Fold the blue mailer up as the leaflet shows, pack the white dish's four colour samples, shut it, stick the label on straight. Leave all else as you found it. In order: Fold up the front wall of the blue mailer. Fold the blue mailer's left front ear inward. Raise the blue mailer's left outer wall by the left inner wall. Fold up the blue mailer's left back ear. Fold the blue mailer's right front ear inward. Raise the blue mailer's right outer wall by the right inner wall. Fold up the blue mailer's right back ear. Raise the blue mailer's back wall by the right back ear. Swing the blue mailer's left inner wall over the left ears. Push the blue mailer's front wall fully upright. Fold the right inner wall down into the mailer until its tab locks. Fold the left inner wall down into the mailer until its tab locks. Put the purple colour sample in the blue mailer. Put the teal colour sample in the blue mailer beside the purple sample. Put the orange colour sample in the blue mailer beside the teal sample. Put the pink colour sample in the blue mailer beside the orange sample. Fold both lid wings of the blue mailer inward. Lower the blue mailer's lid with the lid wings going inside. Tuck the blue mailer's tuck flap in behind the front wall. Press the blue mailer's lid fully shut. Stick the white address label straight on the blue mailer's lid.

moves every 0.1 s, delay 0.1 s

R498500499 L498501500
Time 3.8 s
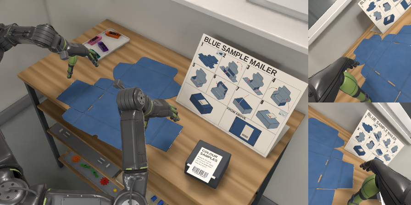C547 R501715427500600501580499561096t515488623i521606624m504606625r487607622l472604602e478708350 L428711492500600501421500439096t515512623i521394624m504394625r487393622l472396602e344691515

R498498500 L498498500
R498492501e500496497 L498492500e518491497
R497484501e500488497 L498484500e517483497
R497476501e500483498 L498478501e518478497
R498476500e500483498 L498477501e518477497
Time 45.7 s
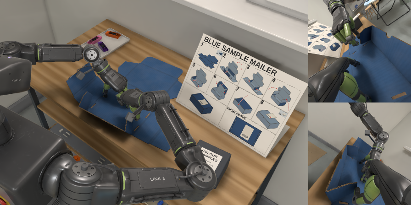C547 R475731455482597518432475569031t516515607i516579607m506544574r490540566l479539560e529702363 L459746483503600499413503549096t517511622i524396625m506392625r490460566l479461559e368685481

R534475480498496497500
R541485483497496497500 Lm499501502
R546495486496496497500
R548502488496496497500 Lm499502501
R548508489497497497500
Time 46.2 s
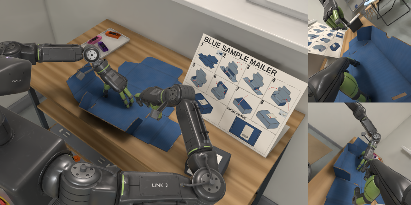C547 R495721445487598513427481566031t516515607i516579607m506544574r490540566l479539560e532694354 L460746483503600499413503548096t516510623i524396625m506393626r490460566l479461559e368686481

R547514489497497496500 Lt499498500
R536525491497496496500e500501498
R522537494497496497500
R509544496497496497500
R501546498497496496500 Lm500501501
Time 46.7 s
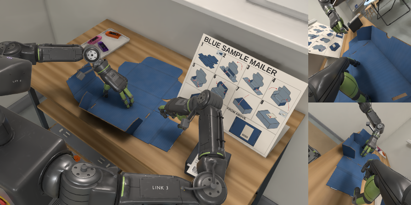C547 R517735440491599507421489561031t516515607i516579607m506544574r490540566l479539560e532697352 L460746483503600499413503548096t516510622i524396625m506393625r490460566l479461559e368685481

R498536499 Lm500501502
R498523500
R499510500
R500503500
hold
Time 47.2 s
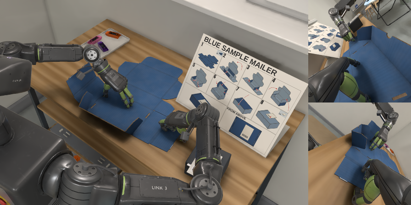C547 R517748439494600505419493559031t516515607i516579607m506544574r490540566l479539560e530701353 L460746483503600499413503548096t516509623i524396625m506393626r490460566l479461559e368686481

hold
Lm500502501
hold
hold
hold
hold
hold
Lm500502501
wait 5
R496502502
R493501504
R491501505
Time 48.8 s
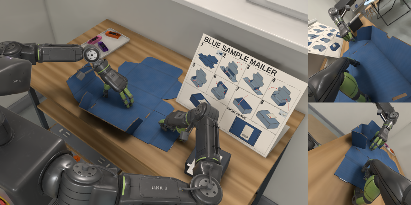C547 R516748440495600505419493559031t516515607i516579607m506544574r490540566l479539560e530701353 L460746483503600499412503548096t516509622i524396625m506393625r490460566l479461559e368686480

R492501505
R492502504t500501500
R493502503 Lt500499500
Rt500503499
Rt500504499
hold
Rt499505499 Lm500500501
R494502502t499505499
R495501501500499501500t499505499
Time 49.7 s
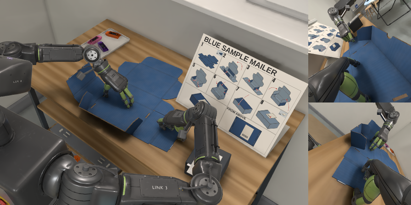C547 R515748441495600504420494559033t516513608i516579607m506544574r490540566l479539560e530701354 L460746483503600499413503548096t515509622i524396625m506395625r490460566l479461559e368686481

R495498501500498501500t499505498
R495493502500498501500t499505498 Lt501499500
R494489503t499505498 Lm500499501
R494487503500499501500
R493485504
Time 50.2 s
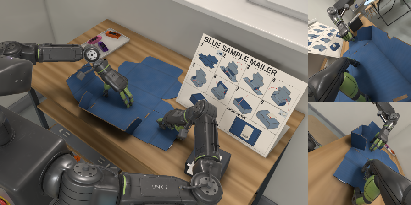C547 R515746441495600504418494558031t516515608i516579607m506544574r490540566l479539560e530700354 L460746483503600499412503548096t516509622i524396625m506396625r490460566l479461559e368686481

R492484505e502491504 Lm500497501
R489481507e501493505
R487480508e501493507 Lm500495501
R484481509e500495509
R482483511 Lm500494500
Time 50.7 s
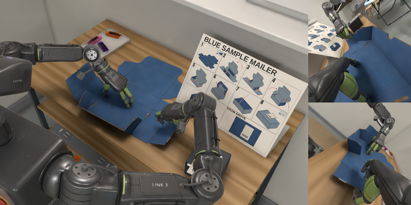C547 R513738442495600504418494558031t516516607i516579607m506544574r490540566l479539560e531697356 L460746483504600499412503548096t516509622i524396625m506397626r490460566l479461559e368686481

R481486512t498504498 Lt500502501m500493500
R482490511 Lt499503501
R488496508t498502499 Lt499504500m500493500
R494500504t498500500
Lm501495500
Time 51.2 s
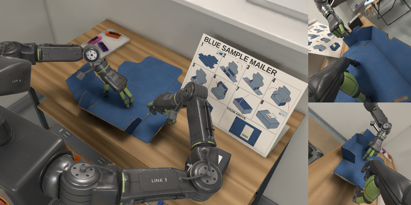C547 R506731446495600504418494557027t516519606i516579607m506544574r490540566l479539560e531695360 L460746483503600499412503548096t515511623i524396625m506394625r490460566l479461559e368685480

Rt499498500
Rt499498500
Rt499498500
Lt500500499
Rt500499500
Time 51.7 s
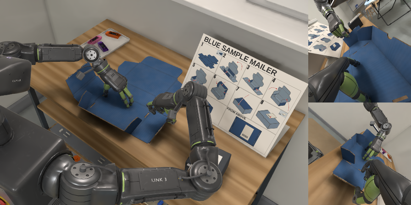C547 R505731447495600504418494557029t515517607i516579607m506544574r490540566l479539560e531695361 L460746483504600499412503548096t515512623i524396625m506393626r490460566l479461559e368686481

Rt500499500 Lt500499500
Lt500498501
Lt501496501
Lm500496499
hold
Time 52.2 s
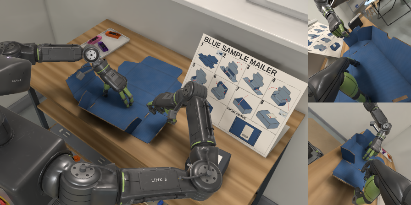C547 R506731447495600504418494557031t516515607i516579607m506544574r490540566l479539560e531695361 L459746483504600499412503548096t515511623i524396625m507393625r490460566l479461559e368686481

Lm500497500
hold
Lm500498501
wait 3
Lm500498501
hold
hold
R515502493503500504500
R530505486505501508500t500501500 Lt500497501
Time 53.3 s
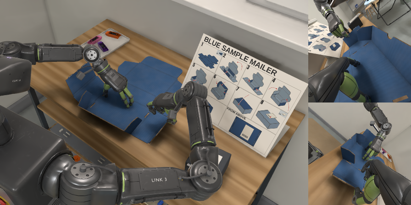C547 R506731447495600504418494557031t516515607i516579607m506544574r490540566l479539560e531695361 L460746483503600499412503548096t516510623i524396625m506393625r490460566l479461559e368685480

R529518485505501509500
R516529490505501507500t501500500
R498524501 Lt500498500
R486510509501500501500
R482493512
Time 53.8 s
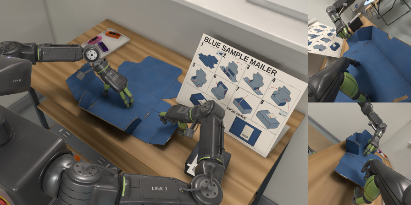C547 R514741443483598512421479557030t516516607i516579607m506544574r490540566l479539560e530702354 L460746483503600499412503548096t516510623i524396625m506393625r490460566l479461559e368685481

R484480510500500501500e502491508
R485474509501500502500e502491507
R483475510502500503500 Lm499499501
R478473514505500506500t499500500
R472471518506500508500 Lt499499501
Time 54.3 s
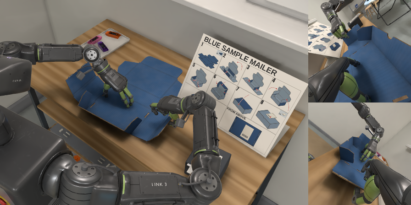C547 R506733448480597513421476557031t516515607i516579607m506544574r490540566l479539560e530699357 L460746483503600499412503548096t516509623i524396625m506393625r490460566l479461559e368685481

R469473519506500509500
R467476521506500508500
R465482523504500505500e494502520 Lt500498500
R463488524502500502500e494497524
R461497524500500500500 Lm500497501
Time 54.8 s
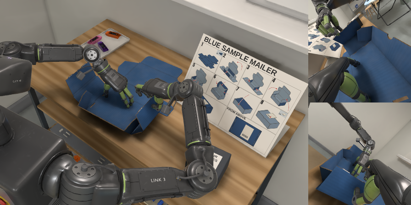C547 R490719459468592523425461553031t516515607i516579607m506544574r490540566l479539560e528701366 L460746483503600499412503548096t515509623i524396625m506394625r490460566l479461559e368685481

R463503523499500498500
R477503514t500501500
R496500503 Lm500498500
R516496489500501500500
R531493479 Lt500498501
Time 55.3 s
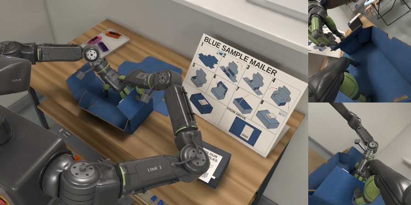C547 R476719468470593521424463554030t516516607i516579607m506544574r490540566l479539560e525700376 L460746483503600499412503548096t516509623i524396625m506393626r490460566l479461559e368685481

R539495475
R539499475e509497474
R539503475e508496474 Lt500499500
R538506476e506498476
R537507481498499498500e504497485
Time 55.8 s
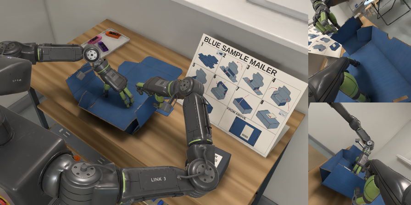C547 R495718456470593522425463554030t515516607i516579607m506544574r490540566l479539560e530698362 L460746483503600500412503548096t515509623i524396625m506393625r490460566l479461559e368685481

R537506489495499495500m500499500
R535501505493500490500 Lm500498501
R530496519491500486500
R519494531490500485500
R508497536490500486500
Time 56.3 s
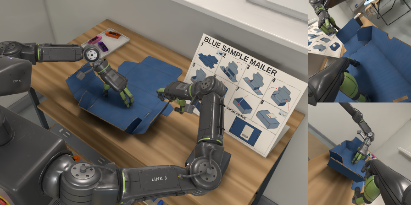C547 R514720454481597513421477557030t515516607i516579607m506543574r490540566l479539560e530694366 L460746483503600499412503548096t515509623i524396625m506394625r490460566l479461559e368685481

R493511534494500491500m500501500
R483526528498500496500 Lm500498501
R484539517e490515513
R490544508e494516505
R494546503
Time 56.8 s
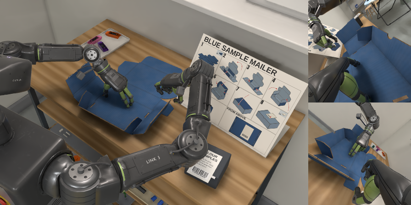C547 R512732469494600503419493558030t515516607i516579607m506544574r490540566l479539560e523694384 L460746483503600499412503548096t516509623i524396625m506393625r490460566l479461559e368685481

R495542502
R497531501
R499517500
R500507499
Rt500499500
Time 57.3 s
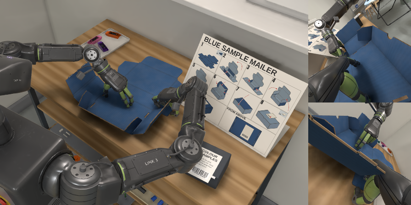C547 R510748470494600504419493558030t516516607i516579607m506544574r490540566l479539560e520701385 L460746483503600499412503548096t516509623i524396625m506393625r490460566l479461559e368685481

hold
hold
R500502499
Rt501498500
Lm501499500
Rt501498501i499499501
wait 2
Ri500500499
hold
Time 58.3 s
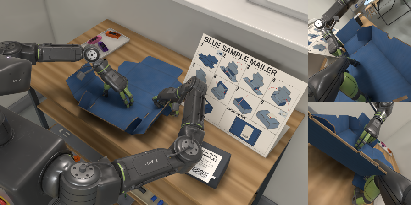C547 R510748470495600504419493558030t516516607i516578608m506544574r490540566l479539560e520701385 L460746483503600500412503548096t515509623i524396625m506393625r490460566l479461559e368685481

hold
Lm500499501
Ri500500501
hold
Rt501498500
R498502500 Lm501499502
R496502502
R493502503
R492502503
R493502503t500501500
Rt500502499
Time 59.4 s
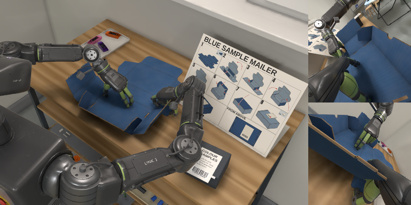C547 R509748471495600504419494558033t516513608i516578608m506544574r490540566l479539560e520701386 L460746483504600499412503548096t515509623i524396625m506394626r490460566l479461559e368686481

Lm500499500
Rt499504499 Lm500498500
hold
Rt499505499
R494502501t499505498
R494498501 Lm501497500
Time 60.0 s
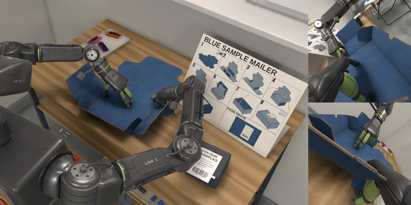C547 R509748472495600504419494559033t517513608i516578608m506544574r490540566l479539560e520701386 L460746483503600499412503548096t515509623i524396625m506395625r490460566l479461559e368686481

R494493501t499505498 Lt501498500
R493485503
R491477505 Lt500498501
R485472508t499504498 Lm500496501
R479471512501500501500 Lt499498501
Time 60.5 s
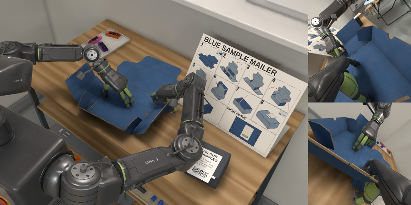C547 R509743472495600504419494558031t516515608i516578608m506544574r490540566l479539560e520699386 L460746483503600499412503548096t517509623i524396625m507395625r490460566l479461559e368685481

R473474517503501502500
R469480521504501502500t500504498e493494513 Lm499494500
R467492524505502502500e492498512 Lt499499499m500494500
R468502525507503502500t499501499 Lm500493500
R472512523508503502500t499498501 Lt499500500
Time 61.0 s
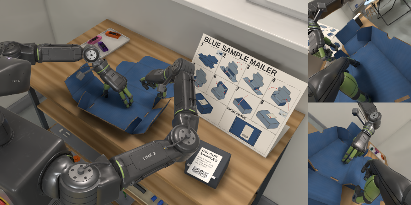C547 R496731481493599509421489560026t516520605i516578608m506544574r490540566l479539560e518695391 L459746483503600499412503548096t516508623i524396625m506395625r490460566l479461559e368686480

R477520520509503502500t499496501
R482527514508502502500 L499505498
R487529509507501501500t500497501 L499501497
R493521504 L498495496500497503500
Rt500497501 L497490494500493503500t499502500
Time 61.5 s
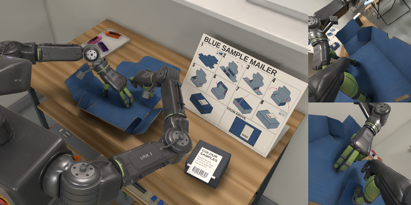C547 R485742491492597523424479561029t515517606i516578608m506544574r490540566l479539560e513703393 L459745483502600499412502548096t515508623i524396625m506391626r490460566l479461559e368685481

R499499499t500498500 L496487493501487502500t500504500m500502500
L496490490501483501500m500504500
Rt501499500 L497494489500481501500m500504500
L499496489500481501500
R500499499t501500500 L501497489500481501500e501478499
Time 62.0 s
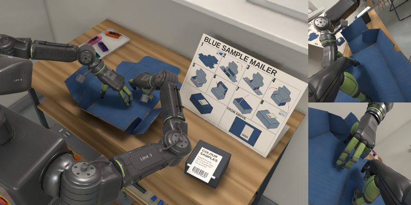C547 R485744492492597524424478561031t515515607i516578608m506544574r490540566l479539560e513705393 L458741479499600500403499526096t515512623i524396625m506392626r490460566l479461559e363678481

Re500499500 L502498488500481501500e505479499
L503499487500481501500
L503500488500481501500
L503503488500481501500
L503502489500481501500
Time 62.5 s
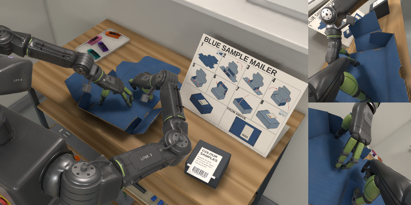C547 R485744492492597524424478561031t516515607i516578608m506544574r490540566l479539560e513704393 L459741473497600499400497491096t515512623i524396625m506393626r490460566l479461559e365669481

Rt500501500 L503506491500482500500
L502509494501485500500
L501512497500491500500e508506500
L500513498
L498512499
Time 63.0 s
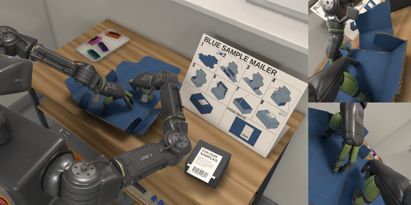C547 R485744491492597524424478561030t516516607i516578608m506544574r490540566l479539560e513704393 L461745470498600499407497464096t515512623i524396625m506395625r490460566l479461559e370670480

hold
Rt500500499
hold
Lm500498501
hold
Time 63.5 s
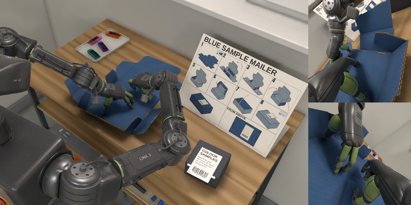C547 R485744491492597524424478561030t516516607i516578608m506544574r490540566l479539560e513704393 L461745470500600500407500464096t515512623i524396625m506395624r490460566l479461559e369671481

Rt499499500 L498509499m500497502
R502499501 L500509499 B499503499
R504500501 L502509500498499504500m500496502 B497506497
R505500502500499500500t500499500 L503510500 B496509495
R506499502 L504510500498499505500m500493501 B495510494
R507499503500499500500 L506510501498498505500 B494512494
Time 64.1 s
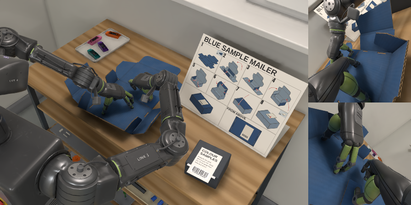C547 R485744492492597524424478561030t515516607i516578608m506544574r490540566l479539560e509704393 L461745470500600500407501464096t515512623i524396625m506396626r490460566l479461559e370671481

R507500503500498500500 L506510501m500493500 B494512494
R507500503t501499500 L506510501497499504500m500493500 B494512494
R506499503 L505510501497499504500m500493500 B495511494
R505500501500499500500 L504510500 B496508495
R504500501 L502510500 B498505497
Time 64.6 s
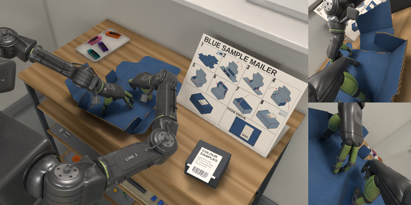C547 R484744492492597524424478561031t516515607i516578608m506544574r490540566l479539560e502703394 L461745470500600500407500464096t515512623i524396625m507394625r490460566l479461559e369672481

R503500500
hold
hold
Rt500500499 Lm499494500
hold
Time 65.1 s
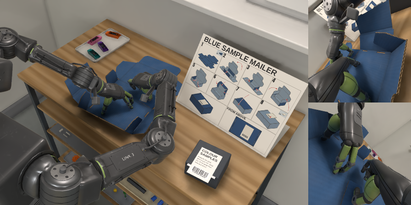C547 R484743492492597524424478561031t516515607i516578608m506544574r490540566l479539560e501703394 L461745470500600500407500464096t515512623i524396625m506394626r490460566l479461559e369672482

hold
L500501500500500500500
L500502500
Rt499500500 L501503500
L499504498m501503499
hold
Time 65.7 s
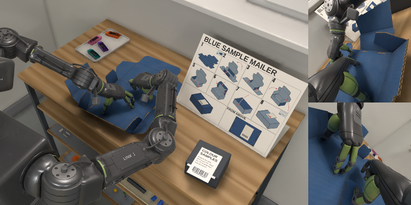C547 R485744492492597524424478561030t516516607i516578608m506544574r490540566l479539560e501703394 L461746470502600501407502464096t515513623i524396625m506389625r490460566l479461559e369673482

Lm501505500
Lm501506501
Li500498499
Rt501499500 Li500497499m501507502
L498505499m501508502
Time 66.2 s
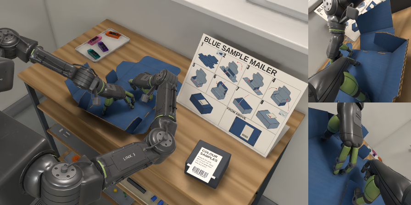C547 R485744492492597524424478561030t515516607i516578608m506544574r490540566l479539560e501703394 L462746470501600501407502464096t515513623i524396625m506389624r490460566l479461559e369673482

L498507499i500496499
Lt501498501m501509503
Li500501500
Lt501497501m501510502
Lt501496501m501510502
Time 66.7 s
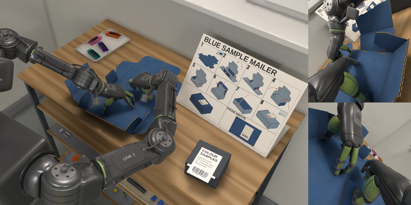C547 R485744492492597524424478561031t516515607i516578608m506544574r490540566l479539560e501703394 L462746470502600501407503464096t515514622i523396625m506391625r490460566l479461559e369673482

R501497499t500504500i500496500 Li500497499m501510502
R507488498t500505499 Lt501495502i500496499m501511503
R515479495i501495500 Li500495498m501511502
R522479490t501504500i501495500 Lt501494502m501512502
R525485486500500499500t501503500i501495500 Li500499500
